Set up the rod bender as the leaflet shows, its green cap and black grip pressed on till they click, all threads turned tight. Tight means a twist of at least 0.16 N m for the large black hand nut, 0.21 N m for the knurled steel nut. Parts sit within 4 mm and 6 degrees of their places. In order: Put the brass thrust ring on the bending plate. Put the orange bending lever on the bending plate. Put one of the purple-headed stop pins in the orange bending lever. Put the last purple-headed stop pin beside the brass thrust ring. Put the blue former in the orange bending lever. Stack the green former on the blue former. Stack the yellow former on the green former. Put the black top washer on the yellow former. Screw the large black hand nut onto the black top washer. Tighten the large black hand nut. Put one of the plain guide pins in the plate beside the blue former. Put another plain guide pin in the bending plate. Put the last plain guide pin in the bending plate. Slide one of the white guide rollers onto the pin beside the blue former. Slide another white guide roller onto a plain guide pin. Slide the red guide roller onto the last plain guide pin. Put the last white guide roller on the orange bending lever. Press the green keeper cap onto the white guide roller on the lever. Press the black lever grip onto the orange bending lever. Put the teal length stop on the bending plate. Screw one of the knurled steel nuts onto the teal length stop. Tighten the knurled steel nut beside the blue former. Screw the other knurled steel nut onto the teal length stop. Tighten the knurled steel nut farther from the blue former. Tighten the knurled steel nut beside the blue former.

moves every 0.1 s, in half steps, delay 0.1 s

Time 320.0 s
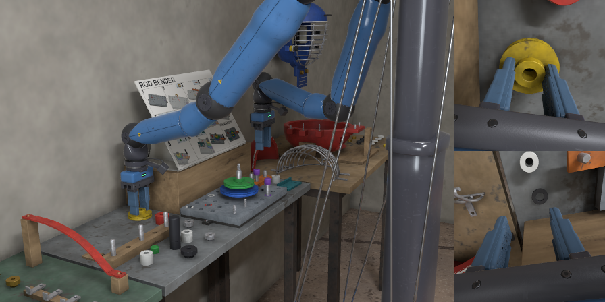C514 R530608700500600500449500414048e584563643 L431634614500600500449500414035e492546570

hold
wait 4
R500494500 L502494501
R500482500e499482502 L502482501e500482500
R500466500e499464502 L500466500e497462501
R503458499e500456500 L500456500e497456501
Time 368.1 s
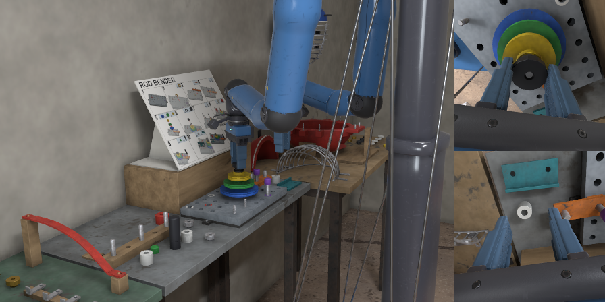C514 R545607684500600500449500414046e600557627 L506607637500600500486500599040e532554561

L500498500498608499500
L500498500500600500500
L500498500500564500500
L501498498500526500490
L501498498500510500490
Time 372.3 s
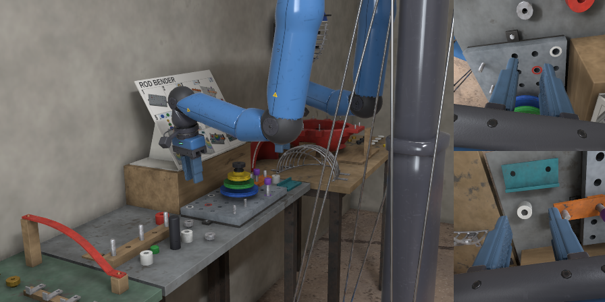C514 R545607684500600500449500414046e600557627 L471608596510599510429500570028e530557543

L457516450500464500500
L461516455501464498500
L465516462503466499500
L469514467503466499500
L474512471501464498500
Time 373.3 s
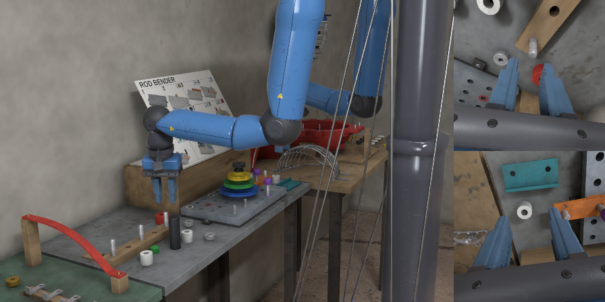C514 R545607684500600500449500414046e600557627 L456615579502598519401500510028e530557540

L497502498502482501500
L500502500502490501500
L500500500500496500500
hold
hold
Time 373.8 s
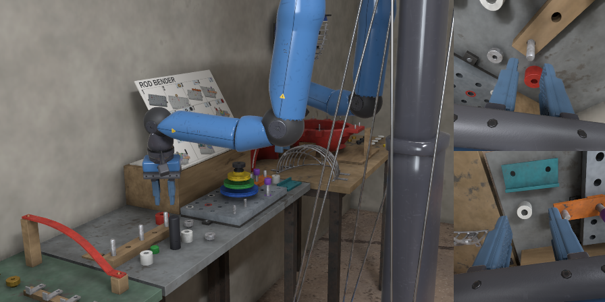C514 R545607684500600500449500414046e600557627 L455615579500598520400500501028e530557540

hold
L500510500
L500524500
L500536500
L499544502
L500538500
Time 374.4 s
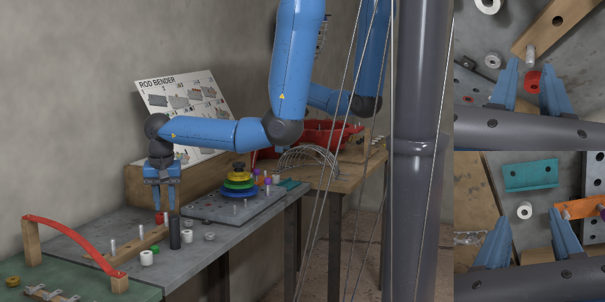C514 R545607684500600500449500414046e600557627 L455622579500598520400500501028e530557540

L500526500
L500514500
hold
hold
L501500498500500500472
hold
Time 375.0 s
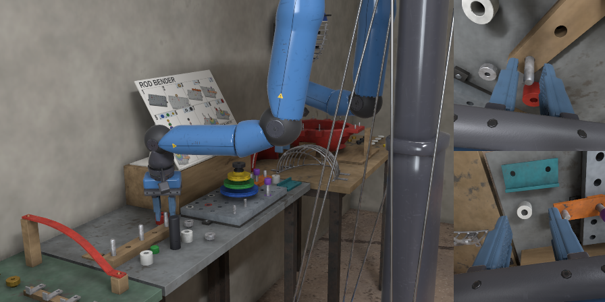C514 R545607684500600500449500414046e600557627 L455627579500598520400500501028e529557540

hold
hold
hold
hold
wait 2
L500484500
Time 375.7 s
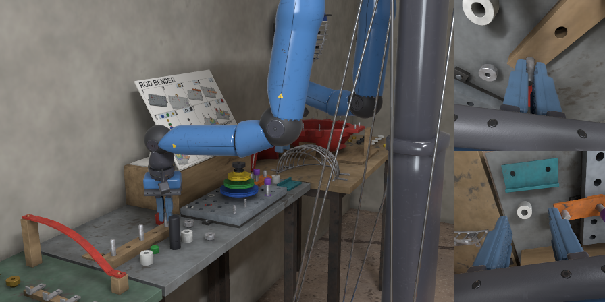C514 R545607684500600500449500414046e600557627 L455627579500598520400500501011e529557540

L499466502500498500500
L501452503500490500500
L502446504500482500500
L507456514500472500500
L514472529501466498500
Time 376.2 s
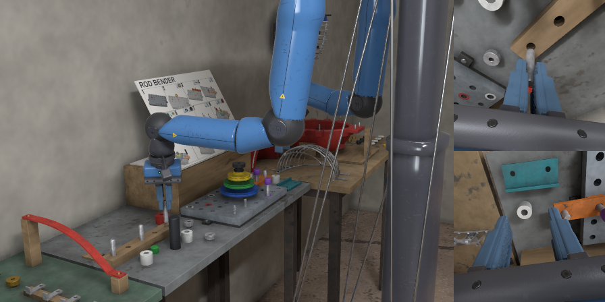C514 R545607684500600500449500414046e600557627 L455616580498598520400500490011e532557539

L524484550500464500500
L532488567500462500500
L541492583500464500500
L546496593503468499500
L548500597503470499500
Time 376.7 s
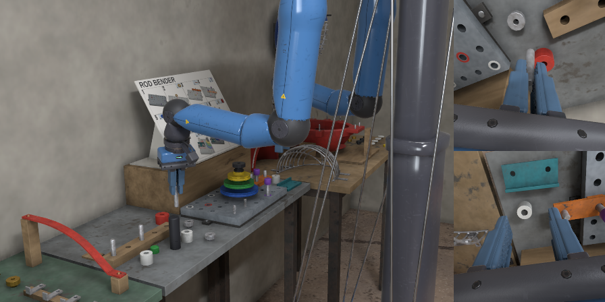C514 R545607684500600500449500414046e600557627 L464613598491598517410499457011e534557541

L550502598501472498500
L550504598501474498500
L549506595500472500500
L546506590500468500500
L543506584503464499500
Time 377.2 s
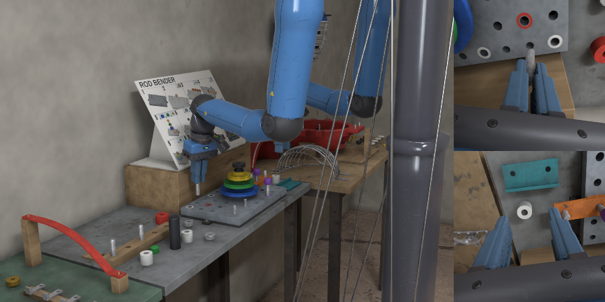C514 R545607684500600500449500414046e600557627 L478614625486598514425499434011e530555552

L533506563503464499500
L521506540501468498500
L510506521500474500500
L504504508500482500500
hold
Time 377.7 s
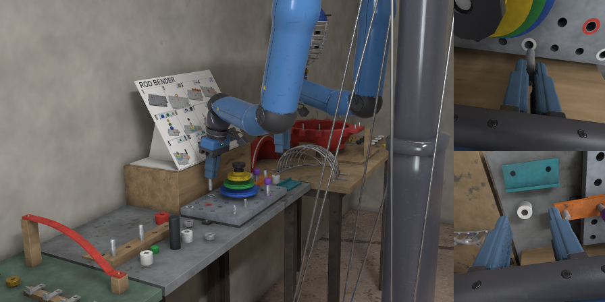C514 R545607684500600500449500414046e600557627 L484616638483598510448500415011e529553560

hold
hold
hold
L500512500
L500524500
L500528500
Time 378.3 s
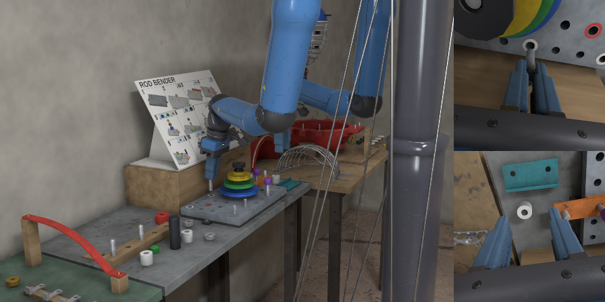C514 R545607684500600500449500414046e600557627 L484618638483598510449500414011e528553560

L500530500
L500528500
L500522500
L500510500
L500502500
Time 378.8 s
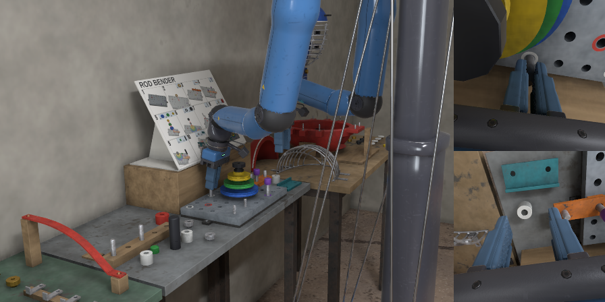C514 R545607684500600500449500414046e600557627 L484625638483598510449500414011e528553561

hold
hold
L500500500500500500512
hold
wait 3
L500500500
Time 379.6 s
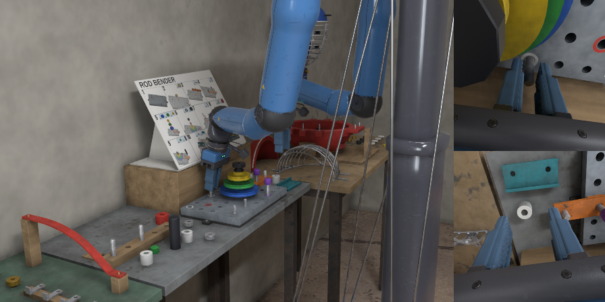C514 R545607684500600500449500414046e600557627 L484625638483598510449500414023e528553561

L500492500
L500480500
L499468497
L499458494502500501500
L489460481503500502506
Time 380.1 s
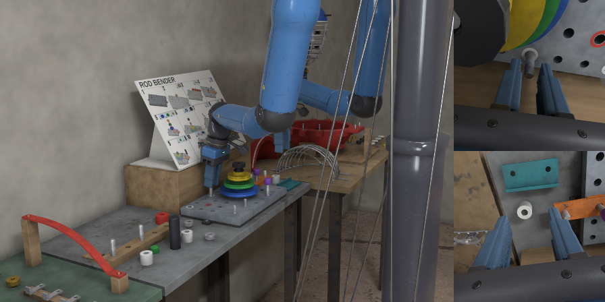C514 R545607684500600500449500414046e600557627 L484620638482598511449500414023e529554560

L475470455502498504500
L462478431
L454486417501500503500
L452492410
L451496407501500503500
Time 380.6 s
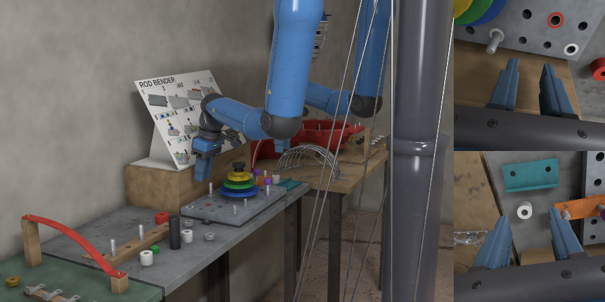C514 R545607684500600500449500414046e600557627 L475613621480597512449500414029e532556547

L450498409502500504500
L452500410
L452500410501500503500
L450500409499500504500
L451500407501500506500
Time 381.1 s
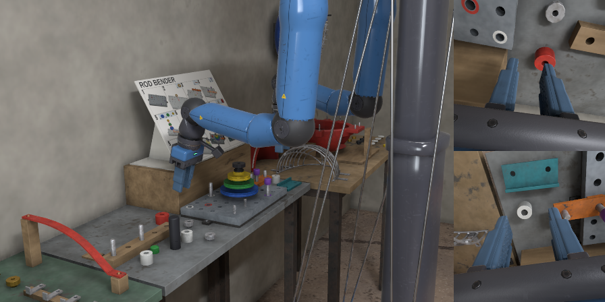C514 R545607684500600500449500414046e600557627 L461613596478597514449501414029e538557538

L451500407
L450502409501498503500
L450500409501498503500
L450500409501500503500
L450502409499500504500
